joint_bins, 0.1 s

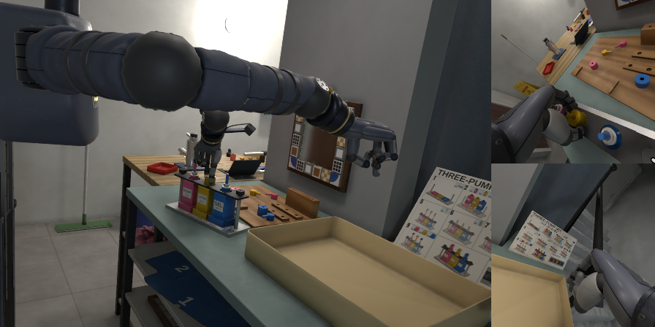R joints 93 62 -96 96 41 -41 60, 688 -331 296, 43 1 -90, 90 -1 43, 0, tips 21 44 80, 18 47 124, 6 44 75, -10 40 66, -22 39 60. L joints 94 20 -114 106 82 -104 172, 449 139 135, 0 0 -100, -9 -100 0, 40, tips 15 -20 124, 23 -74 126, 6 -74 125, -10 -41 66, -21 -39 60. Torso joints 787. Base. Camera 211 -1005 456, 28 93 -22, 96 -26 12

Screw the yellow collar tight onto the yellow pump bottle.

128 128 128 128 128 128 128 0 128 128 128 128 128 128 128 128 128 128 128 128 128 128 128 128 128 128 128 128 128 128 90 128 125 128 128 131 128 128 132 128 128 128 128 128 128 128 128 128 128 128
